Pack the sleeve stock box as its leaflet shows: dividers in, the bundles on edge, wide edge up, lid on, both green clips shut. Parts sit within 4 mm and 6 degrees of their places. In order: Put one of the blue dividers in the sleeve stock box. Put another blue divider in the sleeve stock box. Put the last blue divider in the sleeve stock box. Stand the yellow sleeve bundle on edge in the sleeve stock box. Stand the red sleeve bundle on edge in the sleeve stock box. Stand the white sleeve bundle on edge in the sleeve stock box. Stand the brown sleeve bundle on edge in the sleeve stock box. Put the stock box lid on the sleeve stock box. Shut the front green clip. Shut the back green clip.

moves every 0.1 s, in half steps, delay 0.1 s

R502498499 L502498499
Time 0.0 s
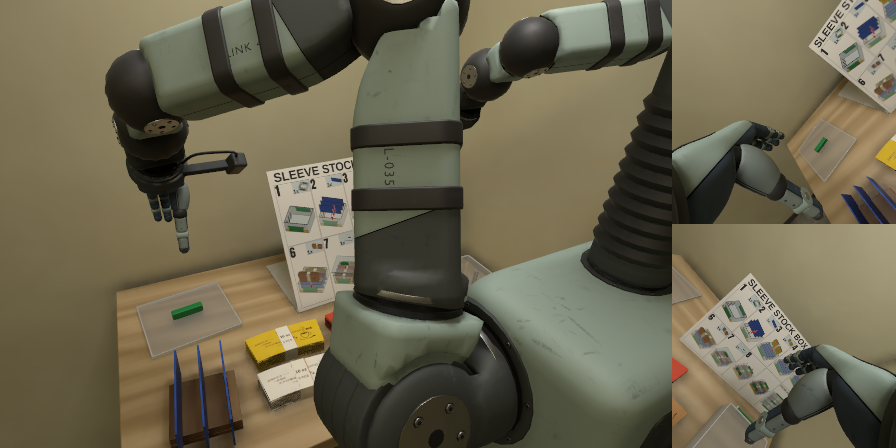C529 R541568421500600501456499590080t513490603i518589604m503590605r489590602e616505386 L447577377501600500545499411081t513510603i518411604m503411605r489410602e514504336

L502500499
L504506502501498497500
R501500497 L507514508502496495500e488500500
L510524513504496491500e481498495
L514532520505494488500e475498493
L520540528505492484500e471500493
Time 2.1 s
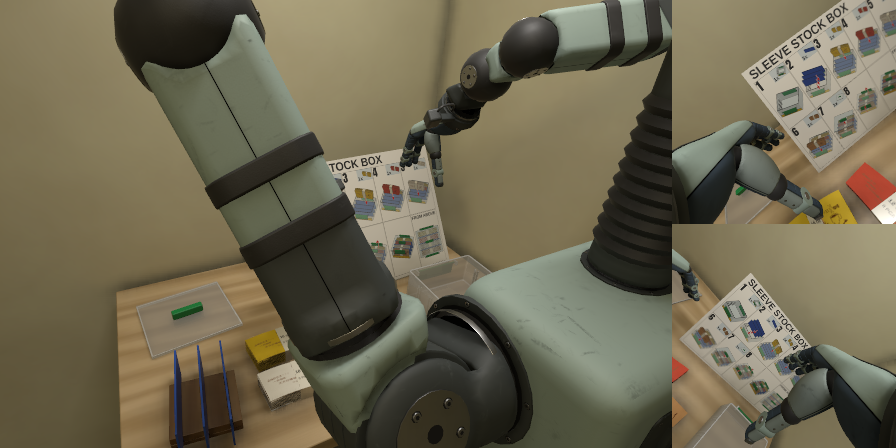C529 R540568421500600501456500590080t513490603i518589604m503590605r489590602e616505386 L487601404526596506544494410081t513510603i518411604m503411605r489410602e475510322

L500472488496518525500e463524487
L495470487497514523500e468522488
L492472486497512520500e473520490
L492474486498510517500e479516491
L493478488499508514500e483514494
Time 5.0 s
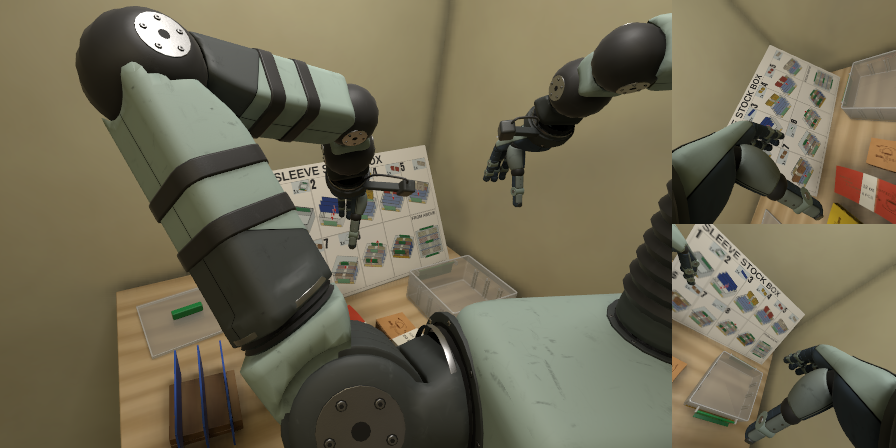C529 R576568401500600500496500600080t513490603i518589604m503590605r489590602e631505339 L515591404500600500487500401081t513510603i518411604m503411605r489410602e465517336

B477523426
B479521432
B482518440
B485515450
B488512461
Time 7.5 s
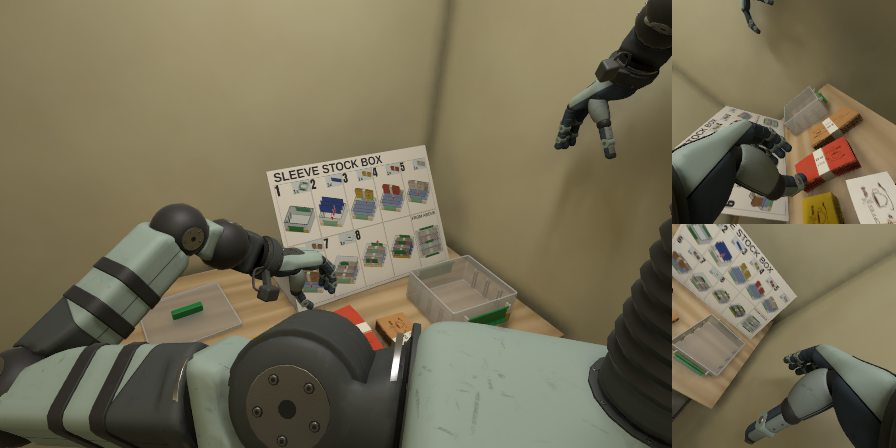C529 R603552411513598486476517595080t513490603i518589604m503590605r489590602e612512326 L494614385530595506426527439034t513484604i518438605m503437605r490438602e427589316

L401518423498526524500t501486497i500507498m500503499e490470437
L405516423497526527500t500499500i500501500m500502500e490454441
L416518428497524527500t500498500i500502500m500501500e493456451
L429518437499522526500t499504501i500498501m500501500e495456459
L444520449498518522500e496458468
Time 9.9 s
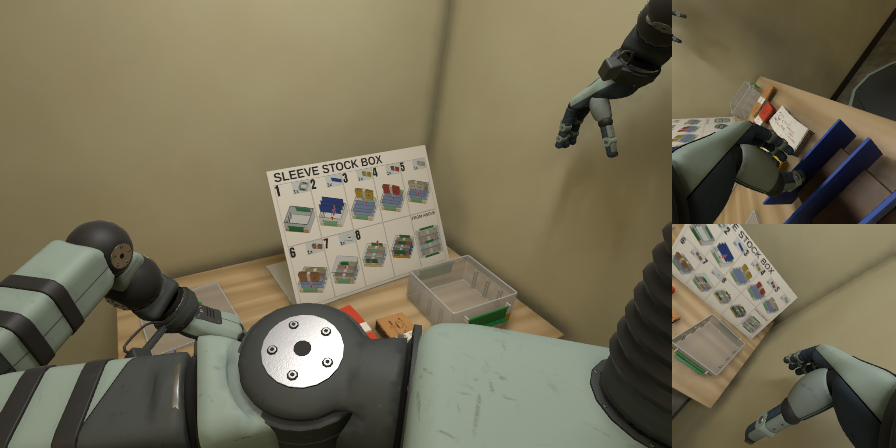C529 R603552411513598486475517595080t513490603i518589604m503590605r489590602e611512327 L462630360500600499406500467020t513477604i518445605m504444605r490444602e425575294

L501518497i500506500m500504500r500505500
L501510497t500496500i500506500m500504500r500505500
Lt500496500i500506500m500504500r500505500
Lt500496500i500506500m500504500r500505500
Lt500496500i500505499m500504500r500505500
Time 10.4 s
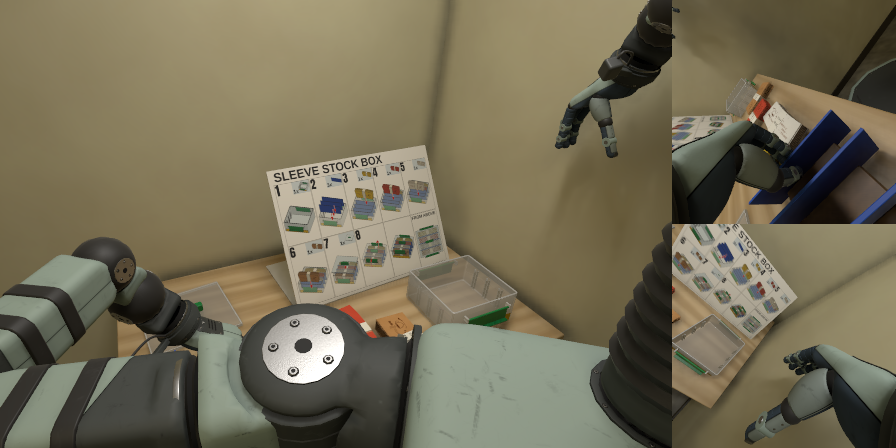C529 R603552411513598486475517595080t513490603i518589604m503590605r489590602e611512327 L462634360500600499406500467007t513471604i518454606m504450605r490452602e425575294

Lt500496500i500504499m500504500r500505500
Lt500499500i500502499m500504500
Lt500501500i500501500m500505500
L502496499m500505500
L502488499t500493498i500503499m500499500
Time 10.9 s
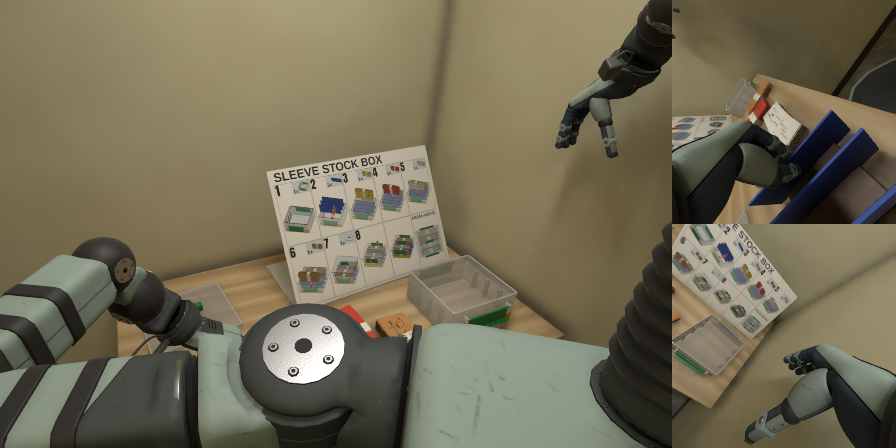C529 R603552411513598486475517595080t513490603i518589604m503590605r489590602e611512327 L462634360500600499406500467002t513471605i518456606m504456605r489457603e425575294

L501478497t501489497i499505498m500499499r500502499
L502460496t501489497i499505498
L506446503500498500500i499506498m500501499e498480505
L531444531497478499500e494480522
R502498496 L559456559492458498500i500507497
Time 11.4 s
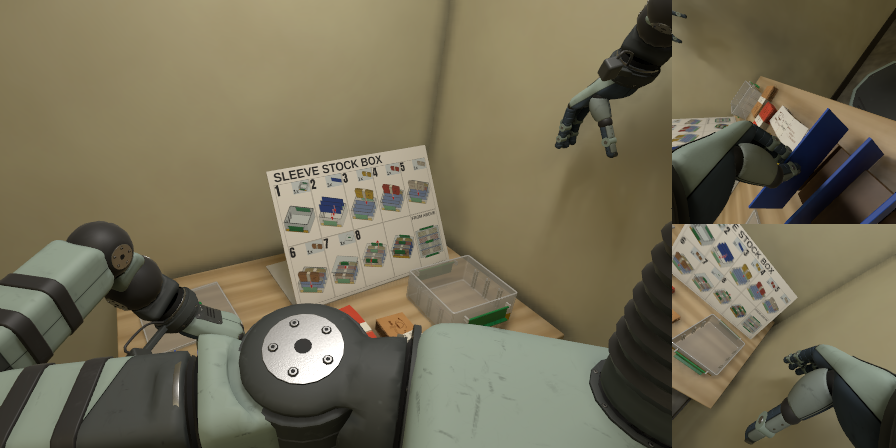C529 R603552411513598486475517595080t513490603i518589604m503590605r489590602e611512327 L462627361500600500406500466000t513468604i517456606m504456604r489458602e425574294

L584472579492450498500i500508497
L600482588492450498500i500507497
L611488586493452499500
L615488582496454500500
L620488574498454501500
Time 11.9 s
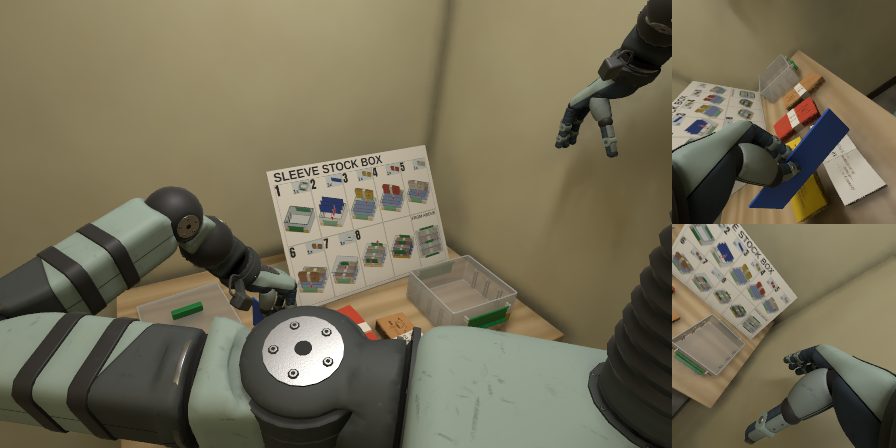C529 R603552411513598486475517595080t513490603i518589604m503590605r489590602e611513327 L487620382502600492429496430000t513468604i518457606m504456604r489458602e426570323

L625486570498454501500
L627484566501456502500
L630482562502458503500e616444652
L633482556502458503500e645416634
L634480550503456505500e667398608
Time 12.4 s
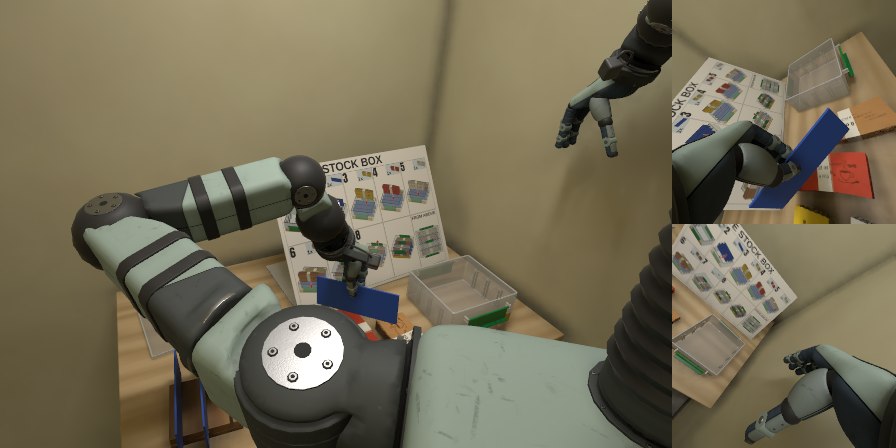C529 R603552411513598486475517595080t513490603i518589604m503590605r489590602e611512327 L519616399503600492462494408000t513468604i518457606m504456604r489458602e451556362

L633480544507456508500e690394576
L635478543508458509500e710396542
L632478538508460509500e718410507
L628482531508460509500e717436478
L617488523508462509500e704466458
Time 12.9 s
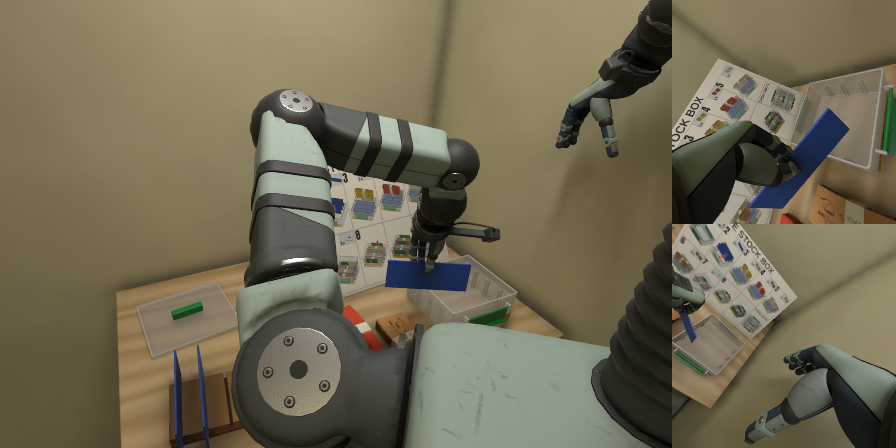C529 R604552411513598486475517595080t513490603i518589604m503590605r489590602e611512326 L550612410499600496495496400000t513468604i518457606m504456604r489458602e493535371

L602494518508466509500e680496448
L577502509506472506500e637518454
L553510504505478504500e600532469
L526512501504486502500
L509510500503492501500
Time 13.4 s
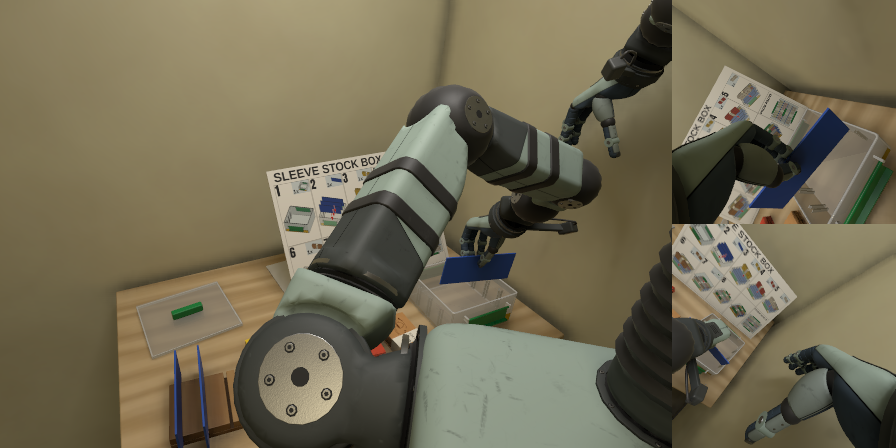C529 R604552411513598486475517595080t513490603i518589604m503590605r489590602e611512327 L573612415492600500524502403000t513468604i518457606m504456604r489458602e533534360

L499506498
hold
hold
Lt499492497r501502499
hold
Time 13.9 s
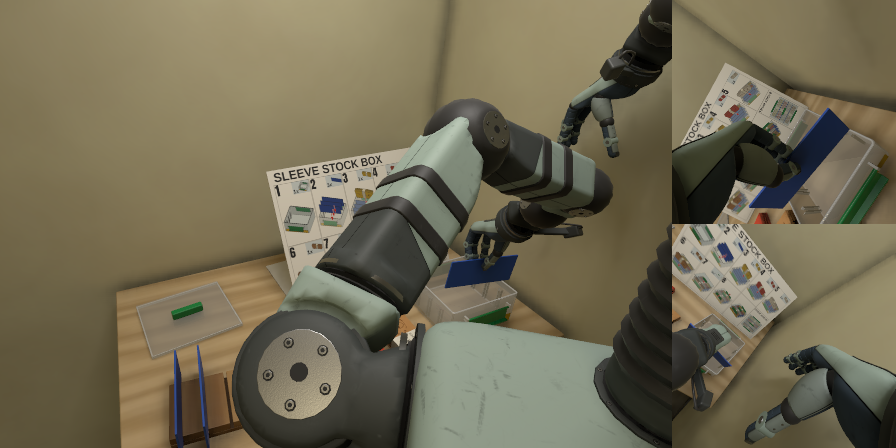C529 R604552411513598486475517595080t513490603i518589604m503590605r489590602e611512327 L575613415491600501527503404000t513468604i518457606m504456604r489458602e537536359

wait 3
L496500498
hold
L496500498
L496498498
hold
L496498498500498500500
L492506498500488500500
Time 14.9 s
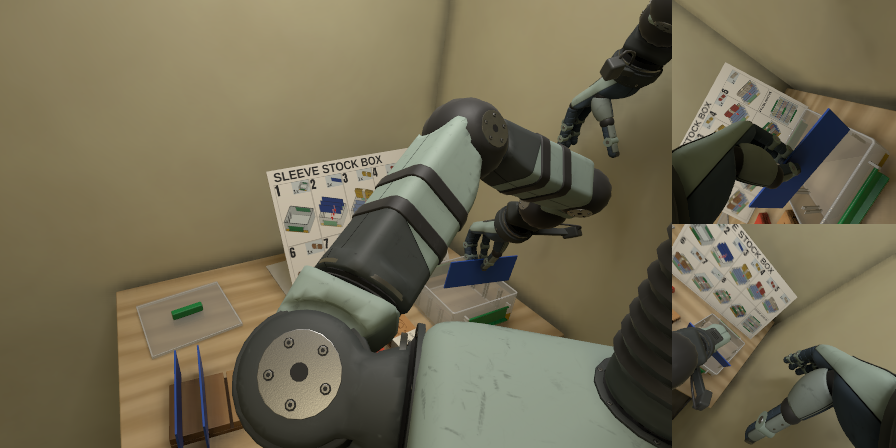C529 R604552411513598486475517595080t513490603i518589604m503590605r489590602e611512327 L574614415491600501527503404000t513468604i518457605m504456604r490458602e536536359

L486512496501480497500
L489518497
L493518499502494499500
L500516500
L505512502502500496500
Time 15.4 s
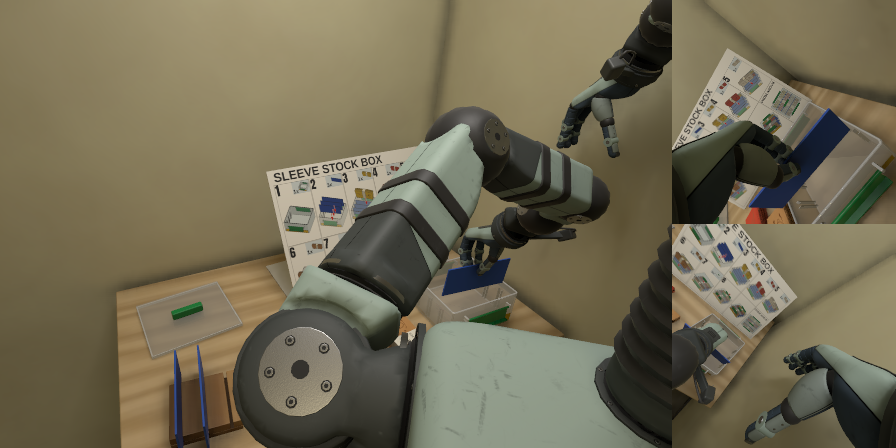C529 R604552411513598486475517595080t513490603i518589604m503590605r489590602e611512327 L572617415492600500536503407000t513468604i518457605m504456604r490458602e537539360

L499514498504500491500t501492498r500501499
L493516495506500485500
L490510494505500488500
L493502495
L495498496502500499500
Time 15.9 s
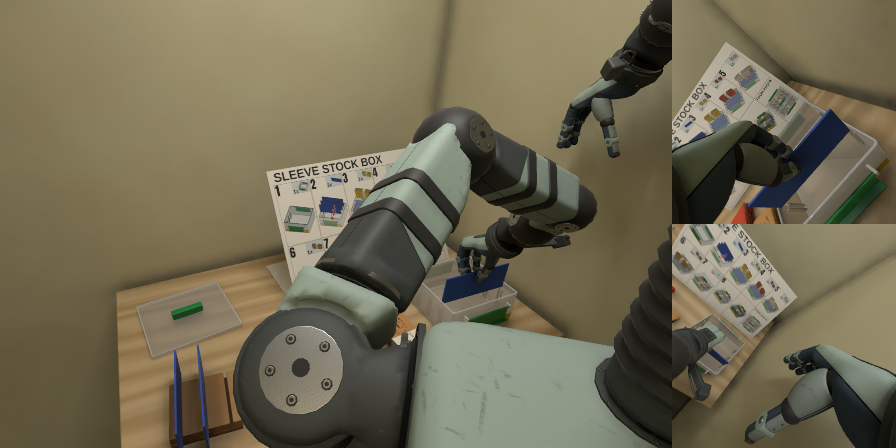C529 R604552411513598486475517595080t513490603i518589604m503590605r489590602e611512326 L572621415500600504537503407000t513468605i518457605m504456604r490457602e534539363

hold
L499498498
hold
hold
hold
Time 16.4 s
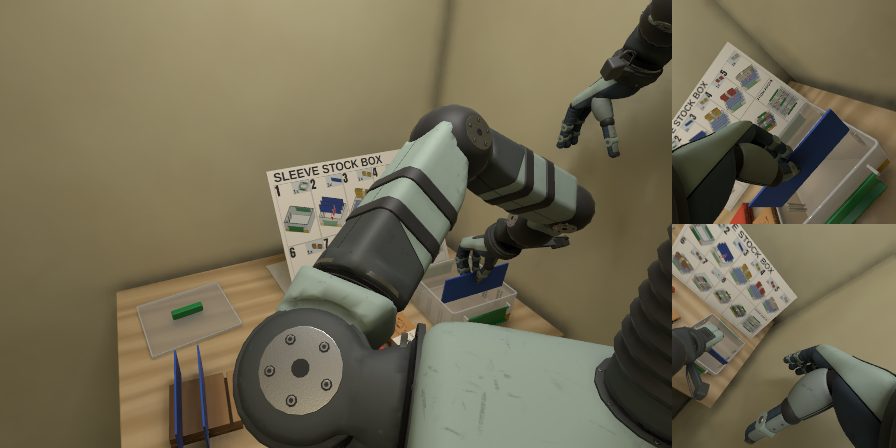C529 R604552411513598486475517595080t513490603i518589604m503590605r489590602e611512327 L572621415500600504537504407000t513468605i518457605m504456604r490457602e534539363

L499502498497500499500
L499508498495498498500
L499518498
L499528498
L499540498
L498548497t500491497i498507497r500501500
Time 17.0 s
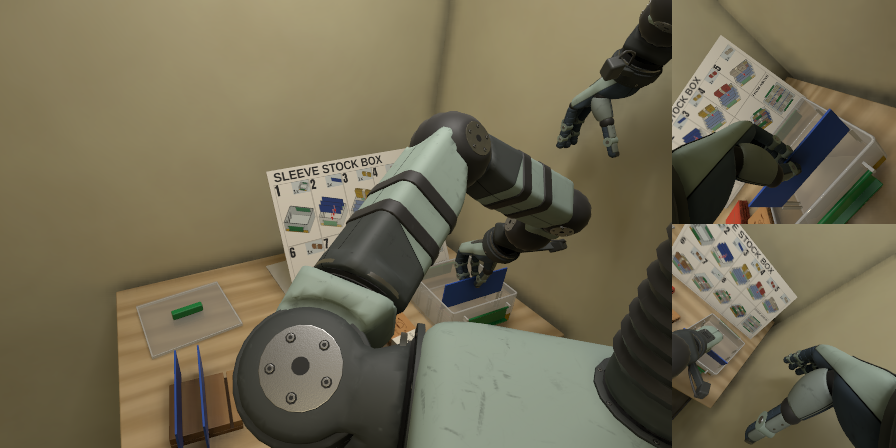C529 R604552411513598486475517595080t513490603i518589604m503590605r489590602e611512327 L572625415501600501538501407000t513468605i518457605m504456604r490457602e534541363

L497544499
L499534498
L499522498
L498512497
hold
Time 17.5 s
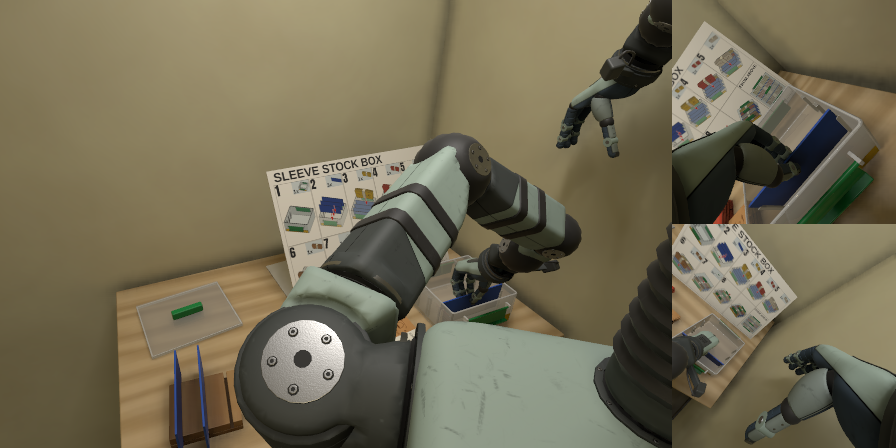C529 R604552411513598486475517595080t513490603i518589604m503590605r489590602e611512326 L572635415501600502538501407000t513468605i517457605m504456604r490457602e536548365

hold
L497500499
hold
Lt501494498i500505498
Lt500498500i500502500r500501500
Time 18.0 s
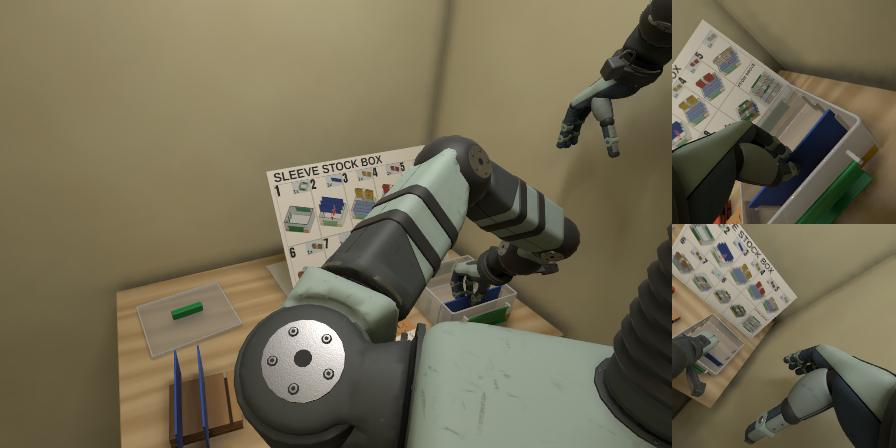C529 R604552411513598486475517595080t513490603i518589604m503590605r489590602e611512326 L572636415501600502538501407000t513468605i517457605m504456604r490457602e536548365

L499496498t500501500i500499500m500499500r500499500
L499498498
Li500497500m500498500r500498500
Lt500500499i500497500r500498500
L498496497t500502500i500497499m500496500r500496500
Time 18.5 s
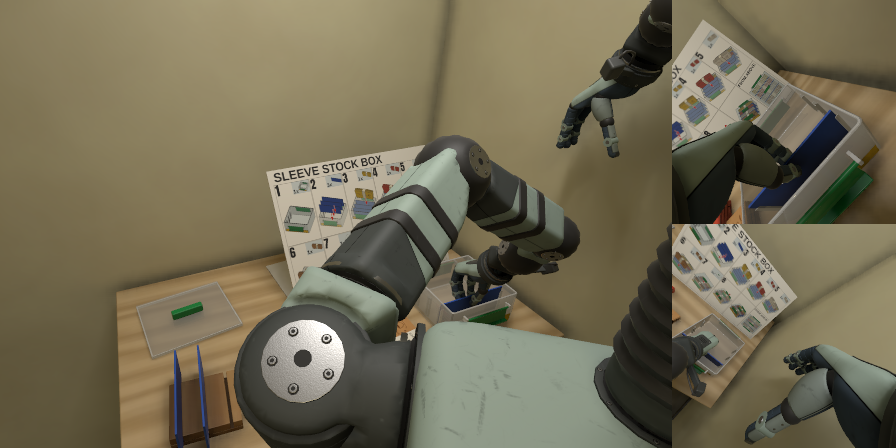C529 R604552411513598486475517595080t513490603i518589604m503590605r489590602e611512327 L572635415501600502538501407002t512471605i517457606m503455604r490456602e536548365

L498486497t500506500i500488499m500493501r500493500
L498472497t500509500i500484499m500490501r500489500
L499450498t500510500i501484499m500489501
L491436496500502500500t500506499i501492500r500492500
L465440483500516491500t500503500r500494500e419452519
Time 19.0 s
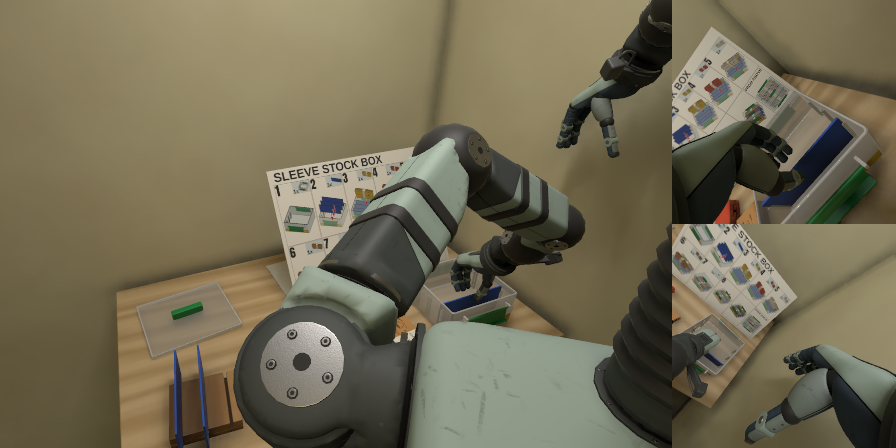C529 R604552411513598486475517595080t513490603i518589604m503590605r489590602e611512327 L572628414501600502538501407025t512480605i517441605m503443605r490445602e535544364

L438452468499530482500r500496500e358448534
L411464456498538476500e321452528
L393482446497540474500
L381496436498542476500
L383502435497540479500
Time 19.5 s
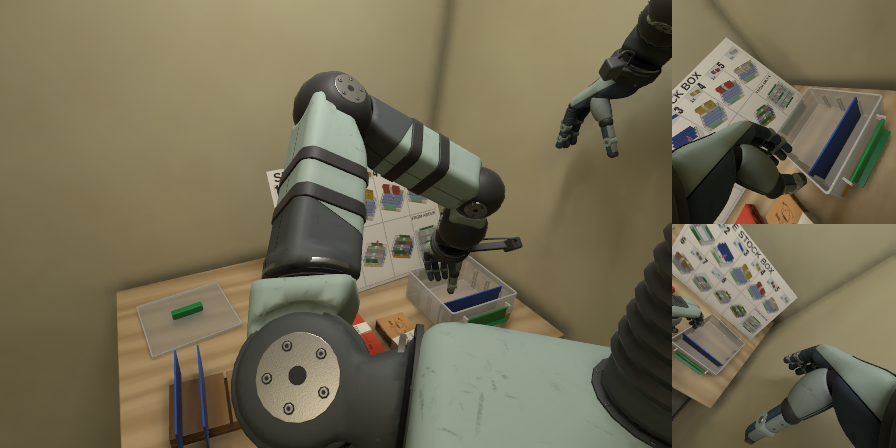C529 R603552411513598486475517595080t513490603i518589604m503590605r489590602e611512327 L550619403520598497506496400029t512482605i518440605m503440605r490440602e489532368

L386504436497536483500
L389506441498534488500e304570427
L392506444499534489500
L393506446501534493500
L396504446503534494500
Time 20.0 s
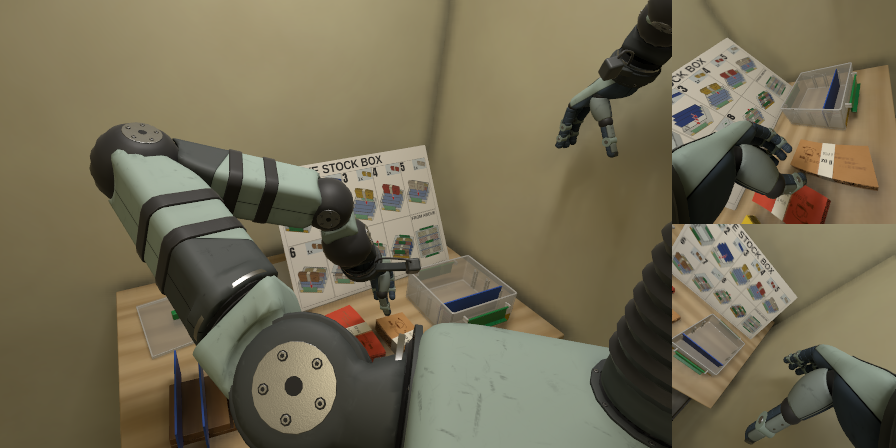C529 R603552411513598486475517595080t513490603i518589604m503590605r489590602e611512327 L521620389529595488474496404029t512482605i518440605m503440605r490440602e440550348

L399502447503536498500
L398502445504536500500
L395502445505538502500e478648379
L389502441506540503500e498612391
L382500438509544508500e501552405
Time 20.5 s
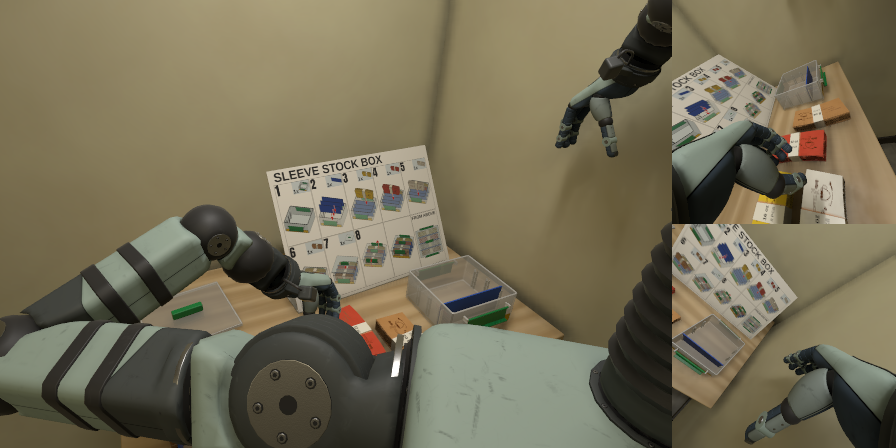C529 R603552411513598486475517595080t513490603i518589604m503590605r489590602e611512327 L497621377527595485447502415029t512482605i518440605m503440605r490440602e426582320

L380500439511544512500e498504416
L384498442513546515500e495470427
L388498444517546518500e494450437
L399500452517544518500e496446452
L412504458517540518500e497446463
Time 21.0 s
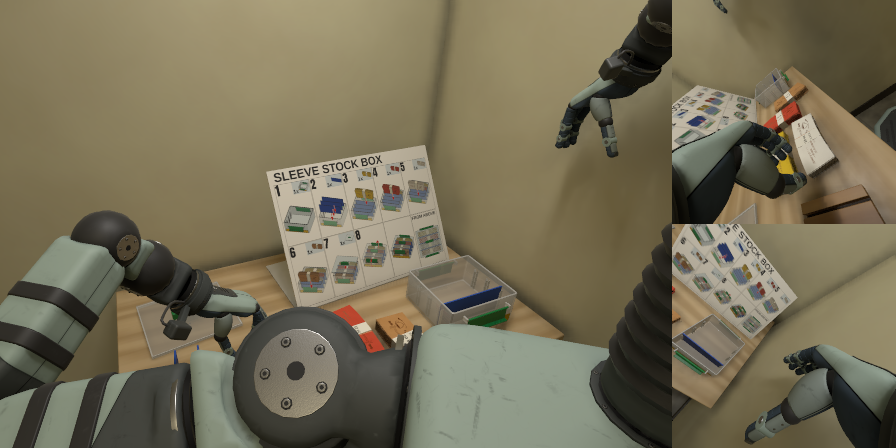C529 R603552411513598486475517595080t513490603i518589604m503590605r489590602e611513327 L467621363512599491418505443029t512482605i518440605m503440605r490440602e426585297

L434508469514534517500e496450477
L455512477510528513500e501456486
L474514487507520508500e497464495
L490512494505512504500e499478498
L498508497502506503500e497488502
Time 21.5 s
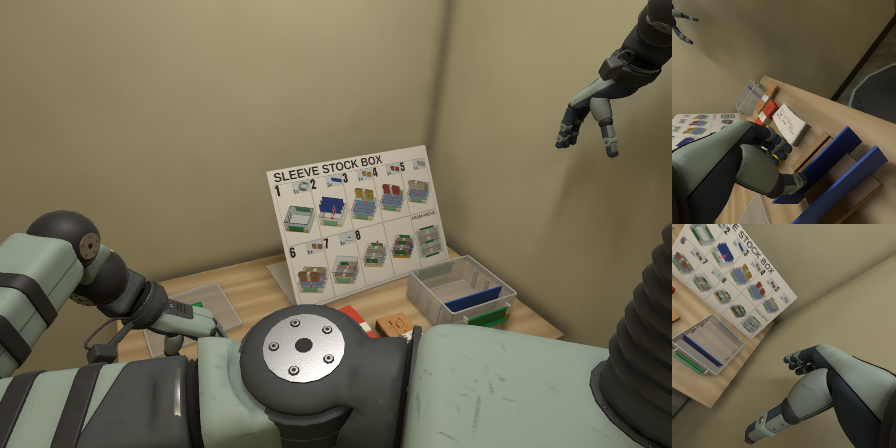C529 R603552411513598486475517595080t513490603i518589604m503590605r489590602e611513327 L453624358501600500406501466029t512482605i518440605m503440605r490440602e425573290

hold
L501500497
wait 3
L502498499
L504498500
hold
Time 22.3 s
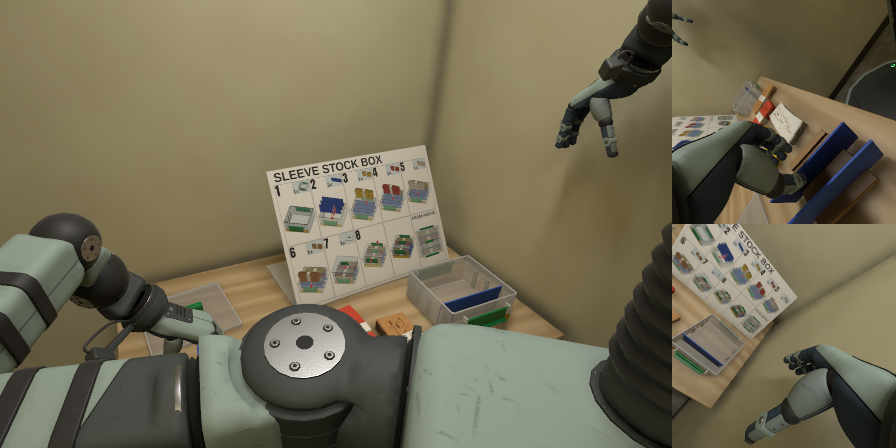C529 R603552411513598486475517595080t513490603i518589604m503590605r489590602e611513327 L453625358500600500406500467029t512482605i518440605m503440605r490440602e425572290

L503498498
hold
hold
L502510496t500495500i500502501m500504500r500504500e499492498
L504522495t500494500i500504501m500505500r500505500e500484496
L504532495t500494500i500504500m500505500r500505500e499490498
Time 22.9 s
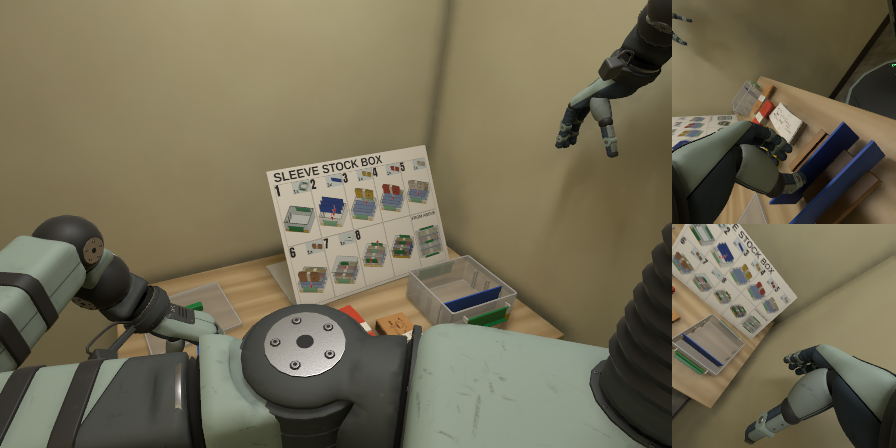C529 R603552411513598486475517595080t513490603i518589604m503590605r489590602e611512327 L454627357500600500406500467023t512478605i518441606m503443605r490443602e425571290

L502536496t500495500i500506500m500505500r500505500e498500501
L501530497t500495500i500506500m500505500r500505500e501502502
L501520497t500495500i500505500m500505500r500505500
L501508497t500495500i500506500m500506500r500505500
Lt500495500i500506500m500506500r500505500
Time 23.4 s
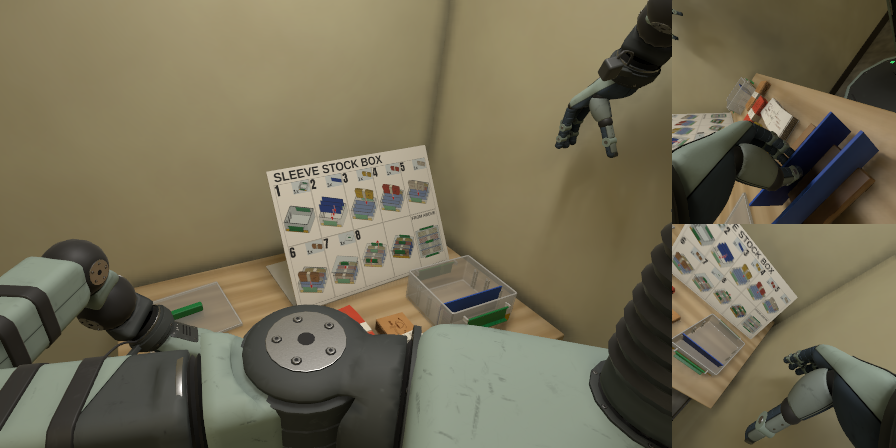C529 R603552411513598486475517595080t513490603i518589604m503590605r489590602e611513327 L454634357500600500406500467008t513471605i518449606m503451606r489450602e425571290

Lt500495500i500506500m500506500r500505500
L502498499t500494500i500507500m500506500r500505500
Lt500498499i500503499m500501499r500506500
Lt501493497i500503498m500501498r500506500
Lt501490496i500503498m500502498r500502499
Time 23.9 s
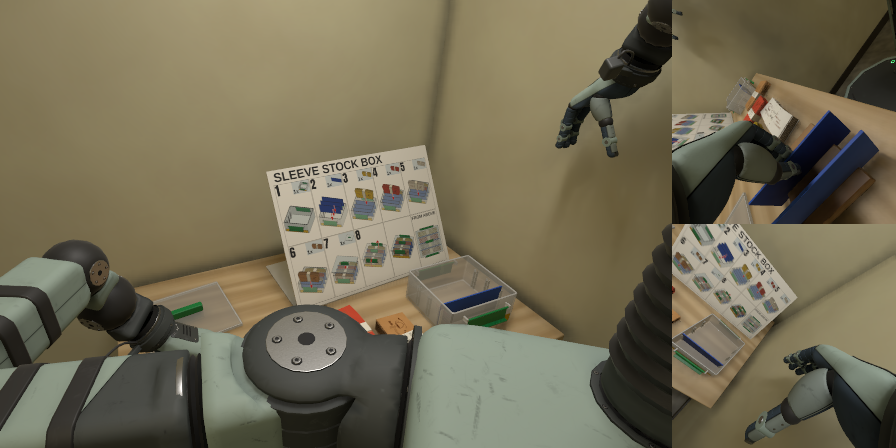C529 R603552411513598486475517595080t513490603i518589604m503590605r489590602e611513327 L454634357500600500406500467000t513469605i518456605m503455605r489457603e425571290

Lr500502499
L501490497t501490497i500504499r501503499
L501476497r501502499
L501458497r501503499
L505444502500498500500e500476500
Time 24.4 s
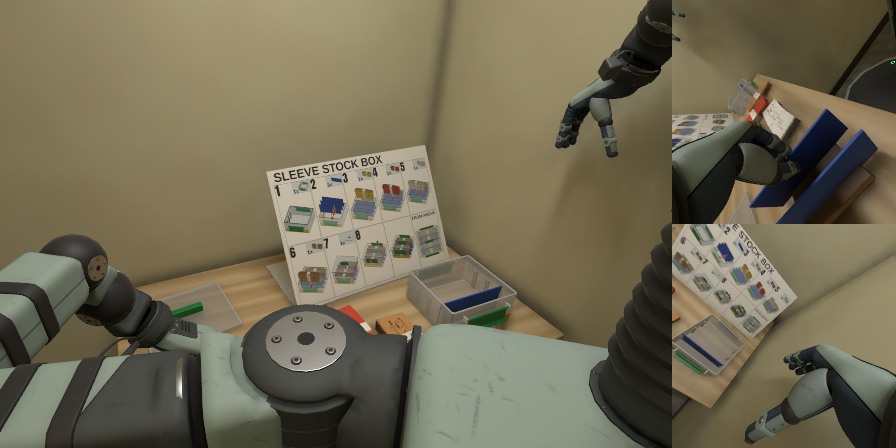C529 R603552411513598486475517595080t513490603i518589604m503590605r489590602e611513327 L454630357500600500406500467000t513467605i518455605m503456605r490457603e425570290

L526440526500480500500r500502499e499486507
L551448554500460500500e495506519
L576460577501450502500e489518545
L590474585501450502500e489514573
L600480588503452501500
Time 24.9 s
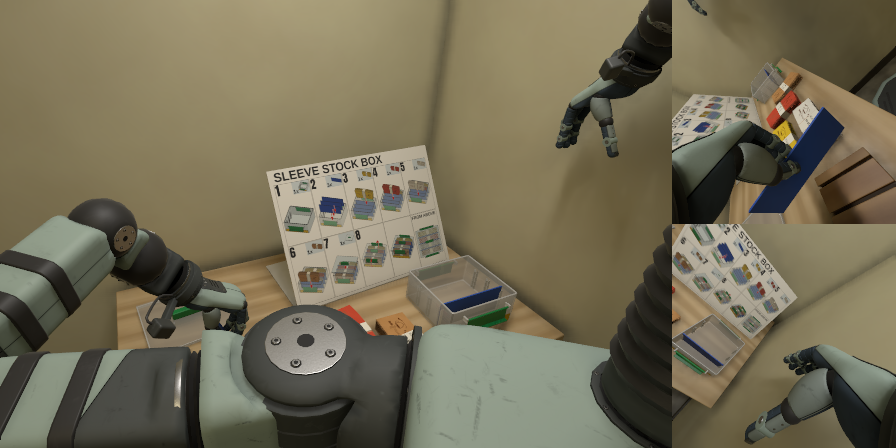C529 R603552411513598486475517595080t513490603i518589604m503590605r489590602e611513327 L466619369499600500418499443000t513467605i518455606m503456605r489458602e424570294

L606482585503454501500
L609484578503456501500
L611486575503458501500
L614486571503458501500
L620486570502458499500
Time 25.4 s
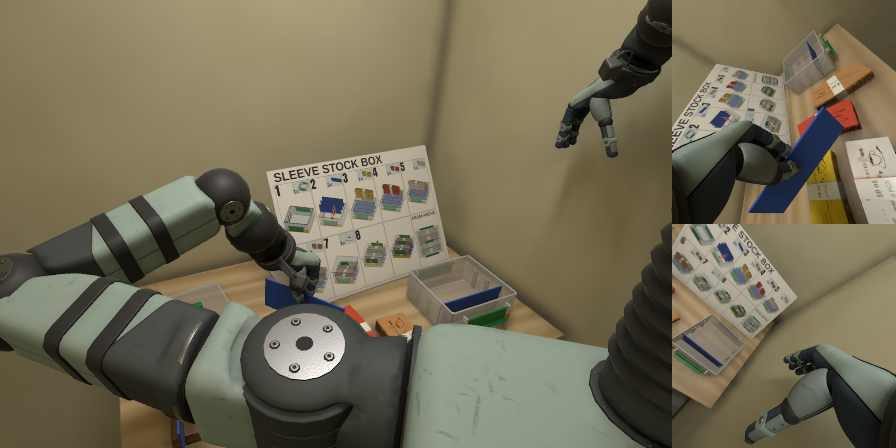C529 R603552411513598486475517595080t513490603i518589604m503590605r489590602e611513327 L496615392497600500449499414000t513467605i518455606m503456605r489458602e430567335

L623484566503460501500e610450665
L624484561503462501500e632418639
L625482558504460502500e655400615
L624486556502460503500t499491497i499506498e673400586
L626488552502462503500e688404556
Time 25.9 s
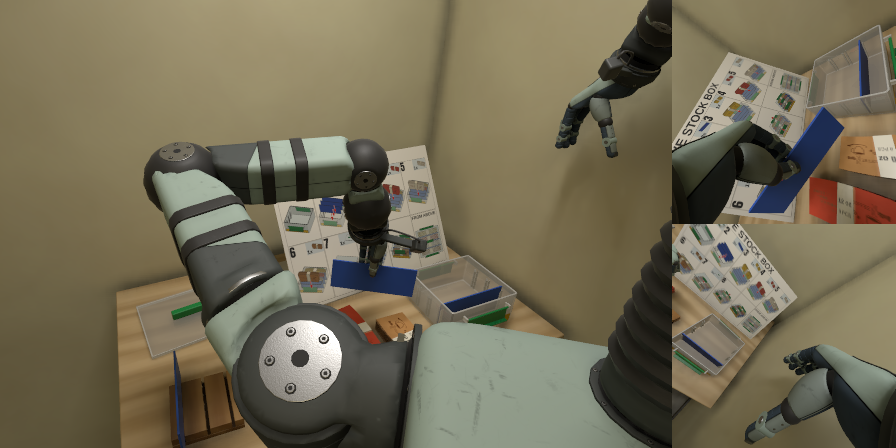C529 R603552411513598486475517595080t513490603i518589604m503590605r489590602e611512327 L527612408496600500483499402000t513467605i518455606m503456605r489458602e466547368

L627488550502462503500e697414526
L625488546504462502500e703434502
L620492542504462502500e698460480
L609498535504466502500e686488468
L595502526504470502500e663514463
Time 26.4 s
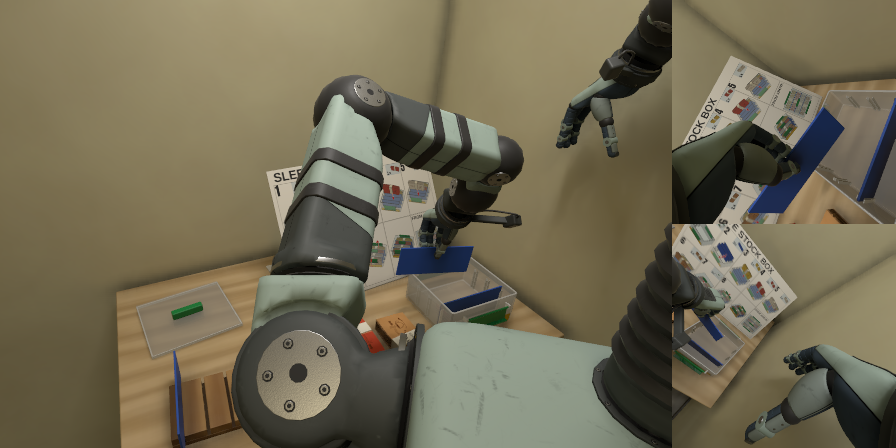C529 R604552411513598486475517595080t513490603i518589604m503590605r489590602e611512327 L558611420492600499517501401000t513467605i518455606m503456605r489458602e515532367

L570508518503476501500e622534472
L547514510503480501500
L524516505500486500500
L509512500500492500500
hold
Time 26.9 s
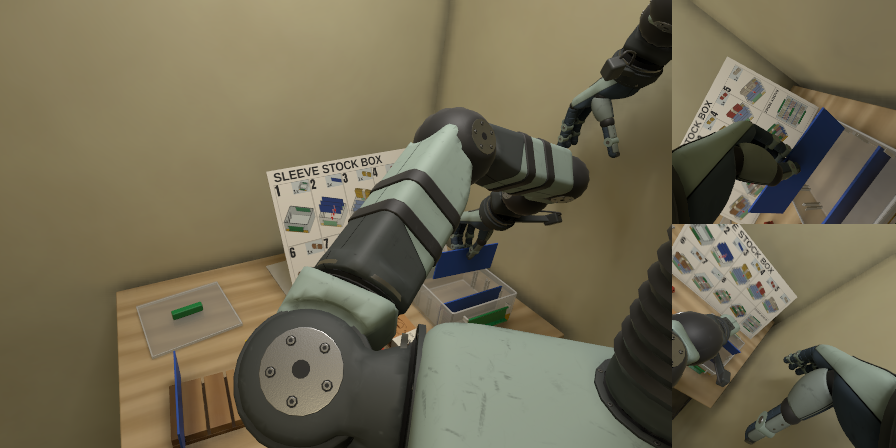C529 R604552411513598486475517595080t513490603i518589604m503590605r489590602e611512327 L570614423491600499532502405000t513467605i518455606m503456605r489458602e535540362

L498502497
hold
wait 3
L495498498
Lm500501500
hold
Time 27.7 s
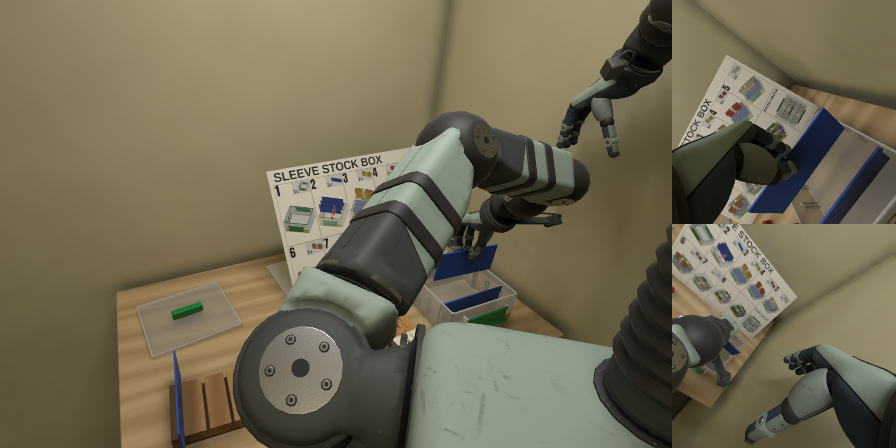C529 R604552411513598486475517595080t513490603i518589604m503590605r489590602e611512327 L570614423491600499532502405000t513467605i518455606m503456605r489458602e535540362

hold
L495504496503504498500
L493510495505508497500
L493516495505508497500
L498518497
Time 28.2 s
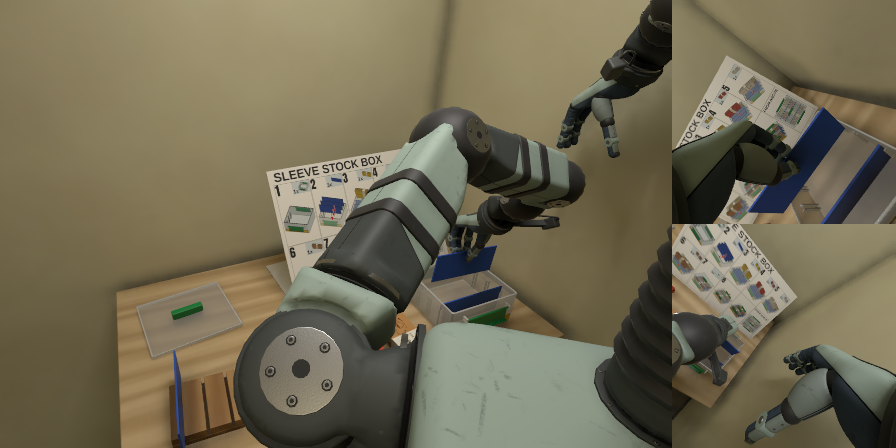C529 R604552411513598486475517595080t513490603i518589604m503590605r489590602e611512327 L569615423492600502529504404000t513467605i518455606m503456605r489458602e532539363

L503516501
L506512503501500497500
L500514500504500491500
L493514495507500484500
L489510493
